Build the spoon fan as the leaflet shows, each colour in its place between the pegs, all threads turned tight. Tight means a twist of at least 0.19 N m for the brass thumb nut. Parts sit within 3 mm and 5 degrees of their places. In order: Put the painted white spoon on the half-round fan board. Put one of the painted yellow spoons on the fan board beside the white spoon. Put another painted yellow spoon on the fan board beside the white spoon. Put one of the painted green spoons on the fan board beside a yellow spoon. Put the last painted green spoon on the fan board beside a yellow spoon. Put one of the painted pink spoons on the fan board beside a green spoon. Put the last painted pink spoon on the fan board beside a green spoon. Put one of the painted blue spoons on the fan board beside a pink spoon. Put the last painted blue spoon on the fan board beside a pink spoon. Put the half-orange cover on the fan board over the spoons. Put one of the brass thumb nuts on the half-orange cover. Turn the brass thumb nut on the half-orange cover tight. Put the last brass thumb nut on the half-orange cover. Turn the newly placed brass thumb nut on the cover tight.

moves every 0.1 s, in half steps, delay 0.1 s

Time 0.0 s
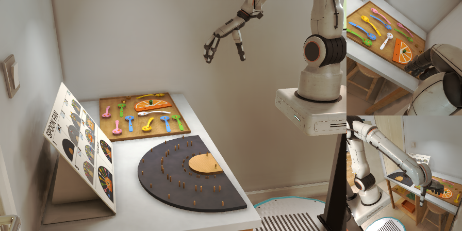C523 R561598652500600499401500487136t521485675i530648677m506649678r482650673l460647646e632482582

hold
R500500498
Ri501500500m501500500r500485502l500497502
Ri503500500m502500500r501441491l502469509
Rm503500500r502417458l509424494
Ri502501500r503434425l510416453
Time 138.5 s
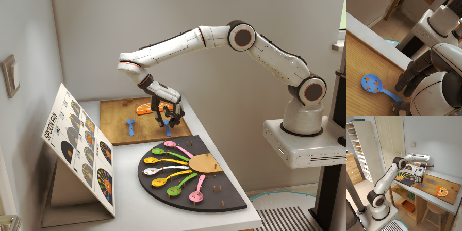C523 R493643572500600500598500521019t521546677i533586678m509586678r486557594l470555584e562556572

R502508500
R502510502
R502510502
R502510502
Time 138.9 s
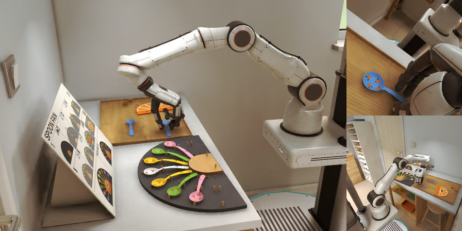C523 R493645572500600500598500521019t521546677i533586678m509586678r486557594l470555584e562557572

R502510500
R500510500
R502498502
Rt500499500
hold
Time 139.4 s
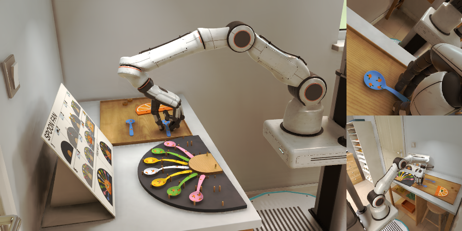C523 R493646572500600500598500521018t521547677i533586678m509586678r486557594l470555584e561557572

hold
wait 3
R500496500t500503500i500496500m500497500
Rt500506500i500494500m500495500
Ri500494500m500494500
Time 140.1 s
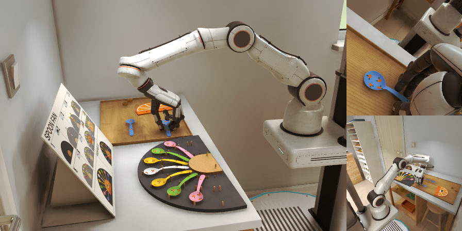C523 R493646572500600500598500521015t521548677i534584679m509585678r486557594l470555584e561557572

Rt500505500i500493500m500494500
Rt500501499i500498499m500499499
Rt501506498i499497498m500498498r500500499l500501499
Rt501510497i499497498m500497498r500500496l501501497
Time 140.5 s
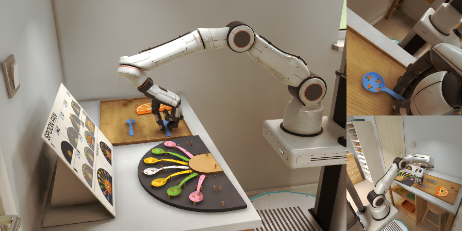C523 R493646572500600500598500521009t521550677i534580678m509581678r486557594l470555584e561557572

Rt501512496i499496498m500496498r500500496l501501496
Rt501511497i499495499r500500496l501501496
R502492502t501510497m499495498r500500496l501501496
R502484502i499494498r500501496l501501497
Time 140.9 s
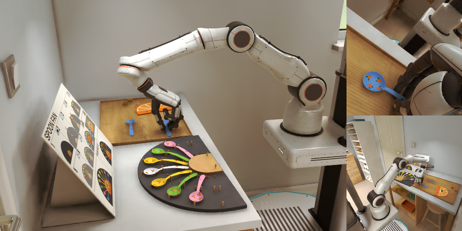C523 R493646572500600500598500521007t521552676i534580678m509581678r486557589l470557580e561557572

R502476502r500501496l500501497
R502470500500498500500m500495498r500501496l500501497
R505462493500486500500
R508462485500472500500r499501496l500501497
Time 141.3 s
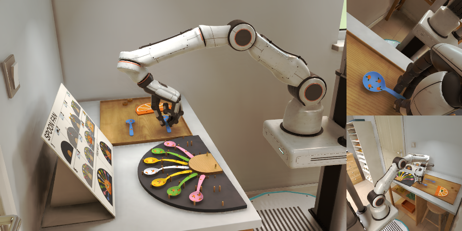C523 R493641572500600500597500523007t521552676i534580678m509581678r486558583l470558575e562556572

R512470470500464500500
R515482460502462500500
R516490456502462500500r500502499
R516494456500464500500
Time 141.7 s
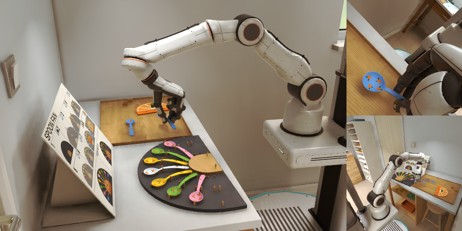C523 R496635565500600500588500548007t521552676i534580678m509581678r486559580l469559573e568550567

R516494456500464500500
R518494455500464500500
R519494457500464500500
R519496457500462500500
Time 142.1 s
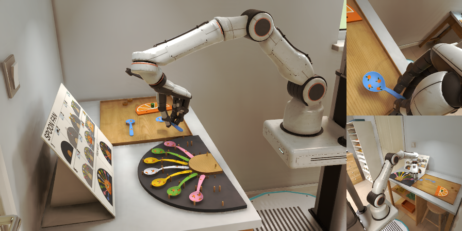C523 R499635556500600500571501570007t521552676i534580678m509581678r486560580l469559573e574545561

R516496456500464500500
R516496456500464500500
R517498458500464500500
R519498457500464500500
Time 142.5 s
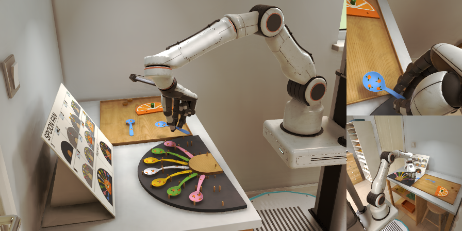C523 R503634546500600500549500587007t521552676i534580678m509581678r486560580l469559573e581541557

R518496455500464500500
R516496456500462500500
R517498458500464500500
R517498458500464500500
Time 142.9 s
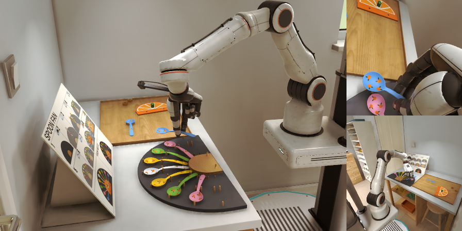C523 R507634536500600500522500598007t521552676i534580678m509581678r486560580l469559573e587538553

R517498458500464500500
R519496457498464500500
R519496457498464500500
R519496457500464502500
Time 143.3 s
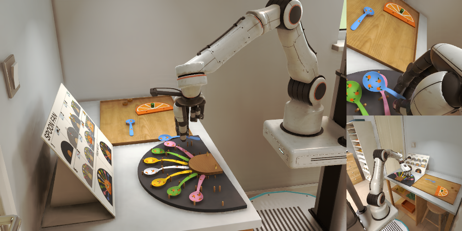C523 R510634526501600500495500600007t521552676i534580678m509581678r486560580l469559573e594535551

R517498458500462502500
R517498458498464500500
R519498457498464500500
R517498459498464500500
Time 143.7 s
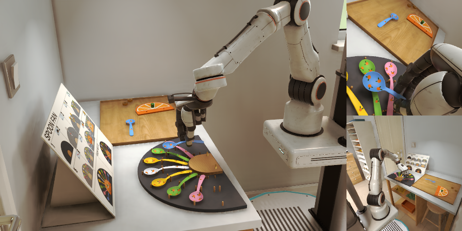C523 R514634517500600500467500594007t521552676i534580678m509581678r486560580l469559573e600532551

R517496459498464500500
R517496458498462500500
R519498457500464500500
R519498457498464500500
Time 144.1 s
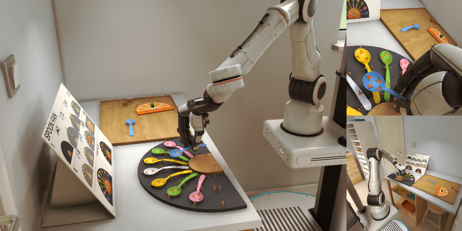C523 R517634507500600500441500581007t521552676i534580678m509581678r486560580l469559573e606529552

R517498458498464500500
R517496459498464500500
R517496458498464500500
R517498459498464500500
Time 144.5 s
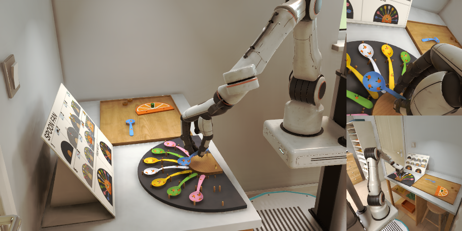C523 R521634497501600501421500562007t521552676i534580678m509581678r486560580l469559573e610528553

R517498459498464500500
R517498459498464500500
R517498458498464500500
R517498458498464500500
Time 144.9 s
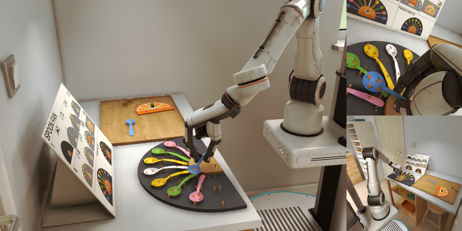C523 R525634488501600501407500537007t521552676i534580678m509581678r486560580l469559573e613527554

R517500458498462500500
R517502459498464500500
R517504459498464500500
R517506459498464500500
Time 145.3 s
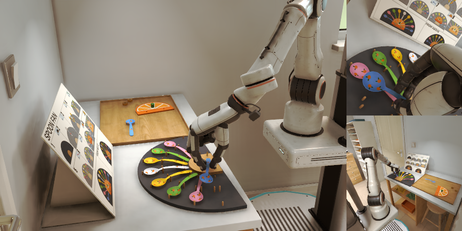C523 R528635478500600501400500510007t521552676i534580678m509581678r486560580l469559573e615526555

R515506464498466500500
R514506468496470501500
R509510477496478499500
R506514485498484498500
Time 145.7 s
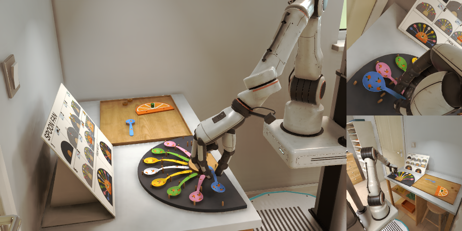C523 R532637470500600501401500485007t521552676i534580678m509581678r486560580l469559573e616526555

R501510496498492500500
R500502502
hold
hold
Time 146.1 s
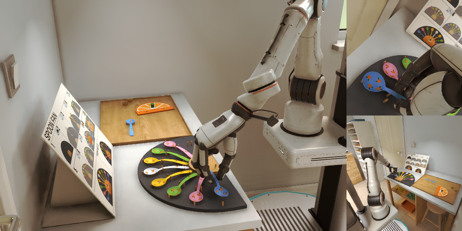C523 R532639468500600500402500480007t521552676i534580678m509581678r486560580l469559573e615526555

hold
hold
hold
R499498504
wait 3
